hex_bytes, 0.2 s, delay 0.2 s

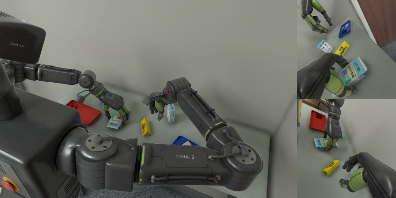R 42 644 665, 1 100 0, -43 0 90, 28, tips 15 25 125, 24 68 126, 6 68 125, -10 40 66, -21 39 60. L -135 754 746, 11 99 -3, -95 12 30, 63, tips 15 -9 124, 24 -86 126, 6 -86 125, -10 -40 66, -21 -39 59. Base. Camera 773, 1 65 76, 100 -1 0

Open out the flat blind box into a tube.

800800800800800800B418008008008008008008008008008008008008008008008077FA7FA79868E7F859C80780E7F5800800800800800800800800800800800800800800800
